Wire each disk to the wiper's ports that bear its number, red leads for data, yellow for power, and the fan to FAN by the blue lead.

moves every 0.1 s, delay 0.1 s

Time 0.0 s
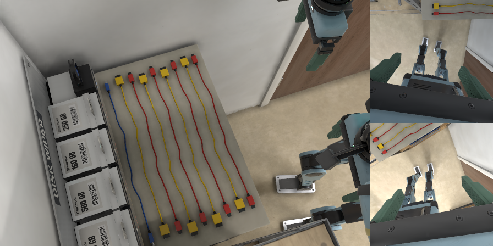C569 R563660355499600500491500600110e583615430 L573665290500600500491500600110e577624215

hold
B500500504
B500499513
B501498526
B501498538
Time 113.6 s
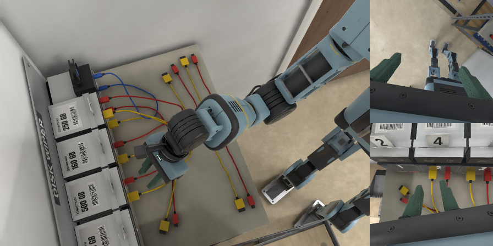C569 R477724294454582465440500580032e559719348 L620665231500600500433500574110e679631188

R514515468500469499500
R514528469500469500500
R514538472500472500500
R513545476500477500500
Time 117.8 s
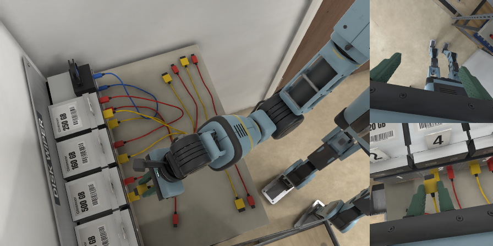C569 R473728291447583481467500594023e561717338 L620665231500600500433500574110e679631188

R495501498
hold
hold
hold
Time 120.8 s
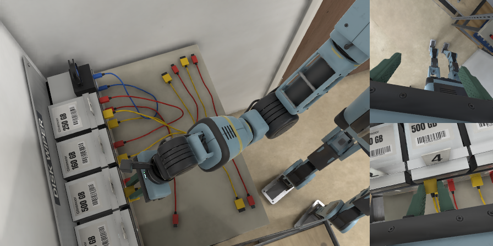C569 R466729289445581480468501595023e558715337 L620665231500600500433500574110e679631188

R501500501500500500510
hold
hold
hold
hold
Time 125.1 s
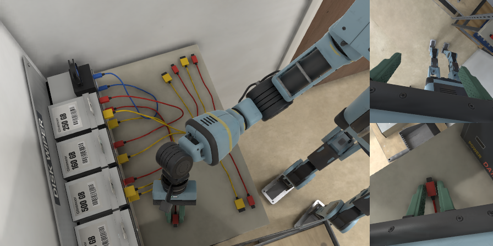C569 R494755274500582443400500500023e556718350 L620665231500600500433500574110e679631188

R500500500500499500477
hold
R500500500500500500500
hold
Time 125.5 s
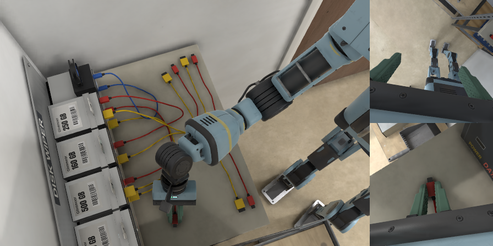C569 R494755274500582443400500499015e556718350 L619665231500600500433500574110e679631188

R500497500
R500493501
R498484502500504500500
R495473505500509500500
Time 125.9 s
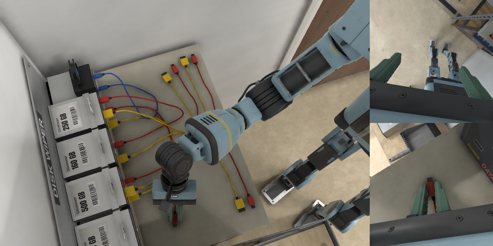C569 R493752274500582443400500500014e556718350 L619665231500600500433500574110e679631188

R491464510500516500500
R487459515500524500500
R486459518500530500500e507504495
R485461520500532500500e507502490
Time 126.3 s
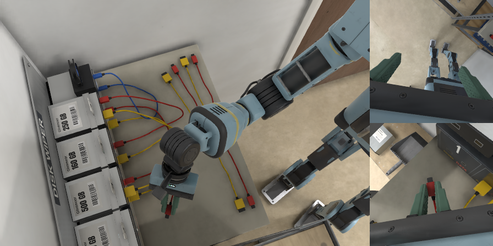C569 R489736279483582445404500529014e557719352 L619665231500600500433500574110e679631188

R484468521500532500500
R483477521500532500500
R484490522500532500500
R484495523500532501500
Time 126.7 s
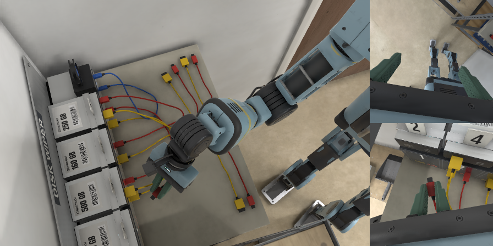C569 R482724289460582460430501571014e559719347 L620665231500600500433500574110e679631188

R483501524500529500500
R482506525500523500500
R480510521501515500500
R479512513501508500500
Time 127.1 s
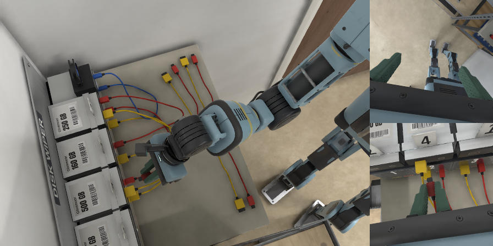C569 R474726299448582478463500593014e561719345 L620665231500600500433500574110e679631188

R482510505
R487506500
R493503498
hold
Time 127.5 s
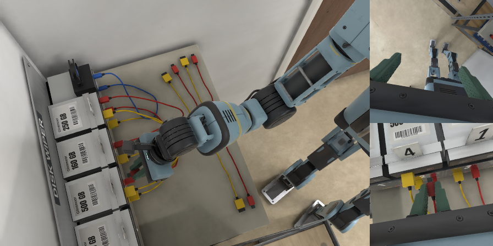C569 R467729301447583481467500594014e558718345 L619665231500600500433500574110e679631188

hold
hold
R497499501499501501500
R494497501498501501500
R493498501
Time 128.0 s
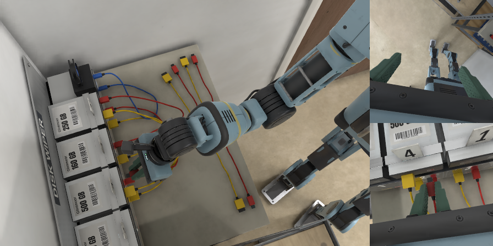C569 R466729301446582481467500594014e558717345 L620665231500600500433500574110e679631188

R494499500
R494501499
R493502498
R492502498
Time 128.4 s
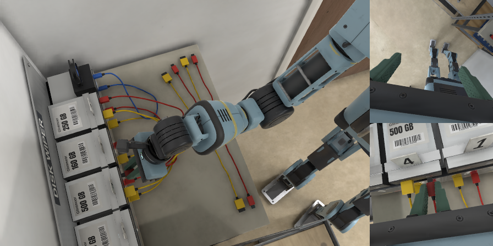C569 R463729301446582480468501595014e556716344 L619665231500600500433500574110e679631188

R491501497
R489502497
R487502496
R484503495
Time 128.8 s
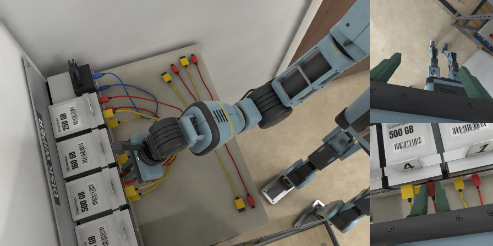C569 R462729300447583481467501595014e554715343 L620665231499600500433500574110e679631188

R485503496
R485503496
hold
hold
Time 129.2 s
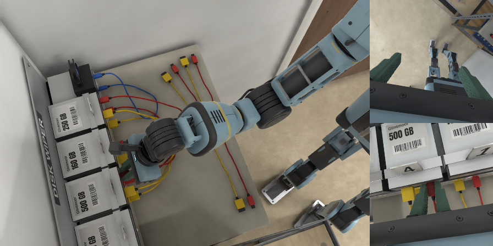C569 R461729300448583481468501595014e552713343 L621665232499600500433500574110e679631188

R492502498
R497501500
R500501500
R501501500
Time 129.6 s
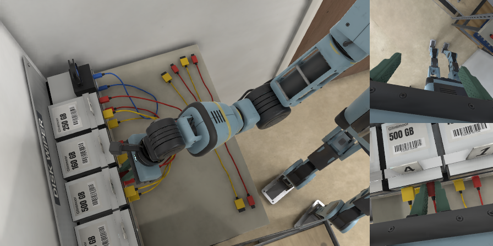C569 R461729300447583481468501595014e553714343 L620665231500600500433500574110e679631188

R501501500
hold
hold
R501501500500500500510
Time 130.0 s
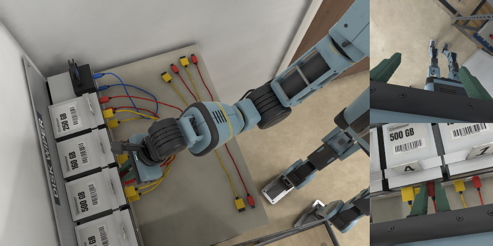C569 R461729300446582480468501595014e554715343 L619665231500600500433500574110e679631188

hold
hold
R500499500
R501498501
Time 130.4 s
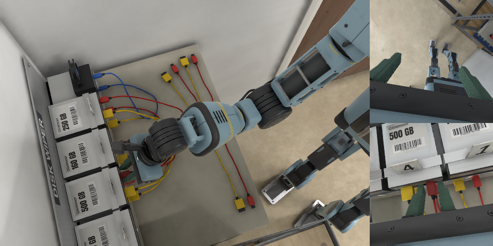C569 R461729300446582480468501595024e554715344 L620665231500600500433500574110e679631188

R502494501
R507490502
R513486504
R520488511500503499508
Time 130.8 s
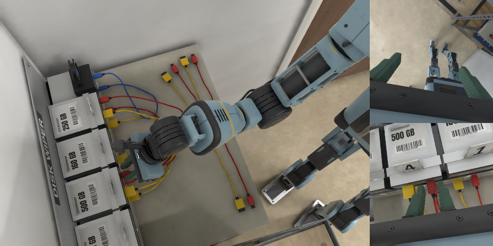C569 R462727301446582480468501595024e555715344 L619665231500600500433500574110e679631188

R526493521500507500500
R527498533500514500500
R523502545500522500500
R519504553501527500500
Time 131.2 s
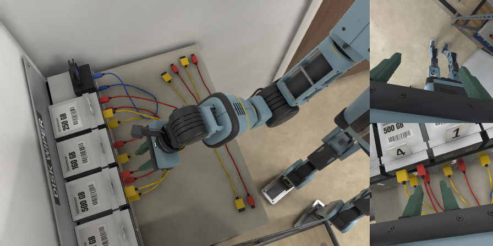C569 R473723310444582487479501598032e562720347 L620665231500600500433500574110e679631188

R518506558501530499500
R518508560500532500500
R518511560500532500500
R518515559501531500500
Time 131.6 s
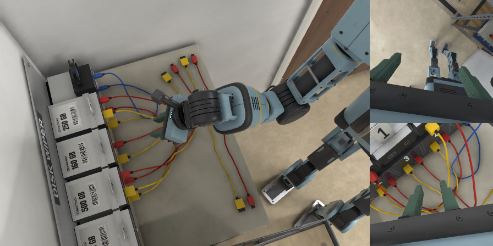C569 R481726334444582512522501598032e571725351 L619665231500600500433500574110e679631188

R518518557501530500500
R518521556501530500500
R518523554500529500500
R519524554500529500500
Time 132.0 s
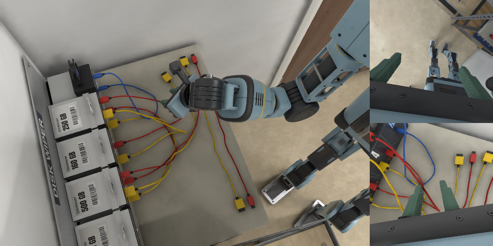C569 R489734360455582536563501578032e579728353 L620665231500600500433500574110e679631188

R519523554501529500500
R519521552501526500500
R518518548501520500500e504502513
R514514540500514500500
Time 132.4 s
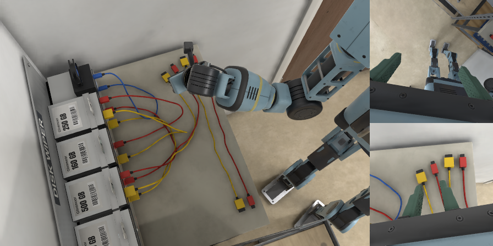C569 R497744383474582551590500544032e582729355 L620665231500600500433500574110e679631188

R510509528500507500500
R505504515
hold
R500500501
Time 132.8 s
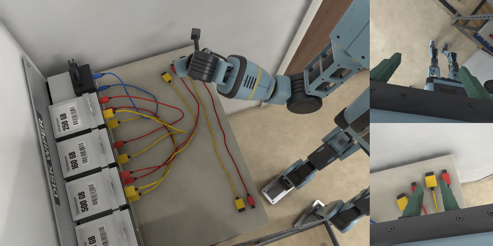C569 R501748396482582554595500532032e584730360 L620665231500600500433500574110e679631188

R500500500500501500500
hold
hold
R499503502500499500497
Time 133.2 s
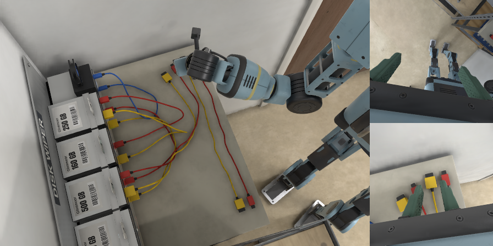C569 R501748396482582554595500531032e584729360 L619665231500600500433500574110e679631188

R498506503
R496510506
R495513507
R496513506
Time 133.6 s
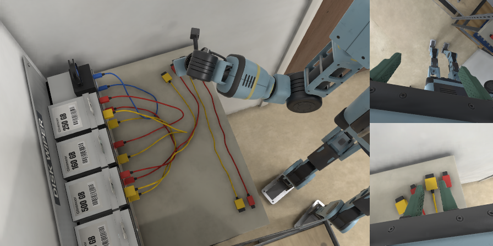C569 R500751398482582554595500532029e584730361 L620665231500600500433500574110e679631188

R498511503
R499508502
R500505501
R500502500
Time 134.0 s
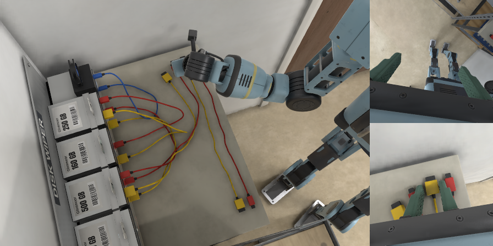C569 R499756400482582554595500532029e584730362 L620665231500600500433500574110e679631188

hold
hold
hold
R500500500500500500470
hold
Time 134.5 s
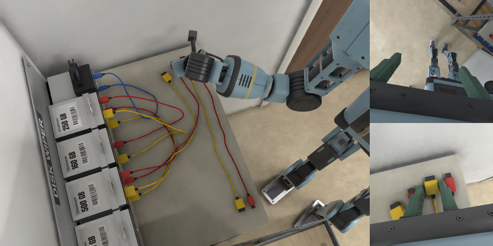C569 R499756400482582554595500532029e584730362 L620665231500600500433500574110e679631188

hold
hold
R500497500
R500492500
R499482497500497500500
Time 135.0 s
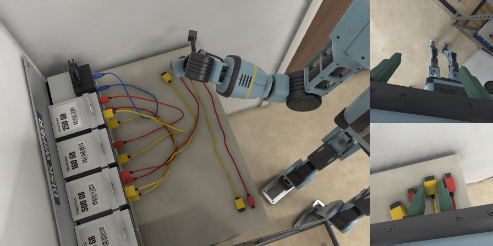C569 R499756400482582554595500532023e584730362 L619665231500600500433500574110e679631188

R498470492500494500500
R497459486500489500500e494499505
R496451480501484499500
R496453476501480499500
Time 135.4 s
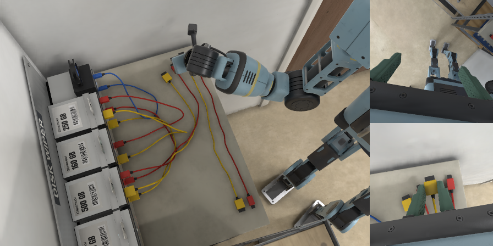C569 R498743396476582552591501541023e582729363 L619665231500600500433500574110e679631188

R495460471500477500500
R494473467500473500500
R494487463500470499500
R494496460500469499500e508502509
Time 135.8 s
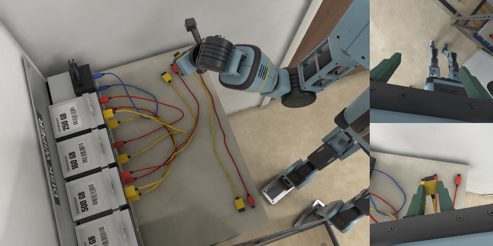C569 R496726384459582541571500570023e580729364 L620665231500600500433500574110e679631188

R494500459500468500500
R494501459500467500500
R495501458499467500500
R495501456499467500500
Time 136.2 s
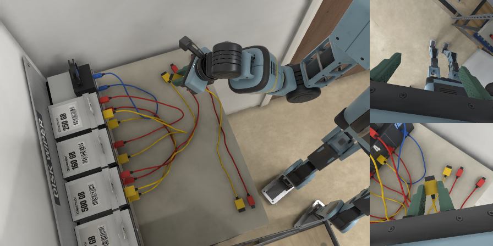C569 R494725366445582518529499596023e583729368 L620665231500600500433500574110e679631188

R496501455500468499500
R496501452500471499500
R496500448499477500500
R496501444499485500500
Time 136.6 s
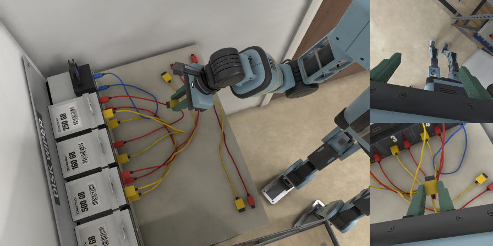C569 R492725346443582490482499598023e580729371 L620665231500600500433500574110e679631188

R495501442500492500500
R495500440
R495500440
R494499440
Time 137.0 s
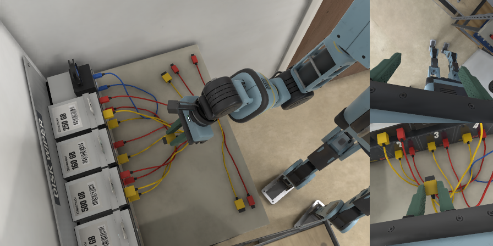C569 R491725320446582482467499594023e575727360 L619665231500600500433500574110e679631188

R494499440
R495500440499500500500
R495502441
R495510447
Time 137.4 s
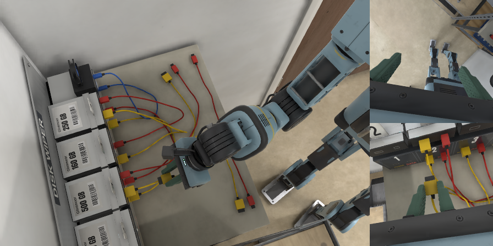C569 R488725294446582482467499595023e570723343 L619665231500600500433500574110e679631188

R496523454
R496536462
R495544470
R492542478
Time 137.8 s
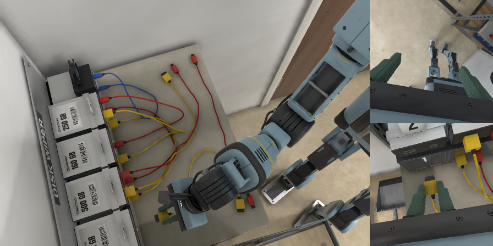C569 R487734272446582482467499595023e569718332 L620665231500600500433500574110e679631188

R488531485
R487520490
R489511495
R493505499
